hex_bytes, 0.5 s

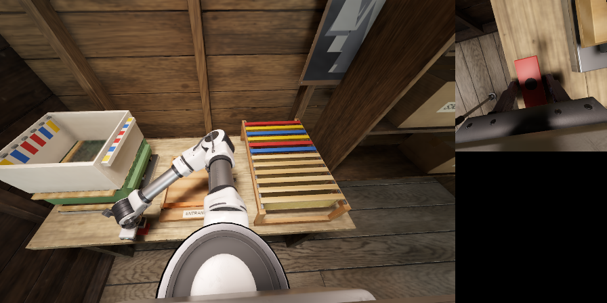R -392 708 175, -30 96 -1, -5 -1 100, 60. Base. Camera 731, 0 76 66, 100 0 0

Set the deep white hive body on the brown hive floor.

8E680352180080080074F800800800
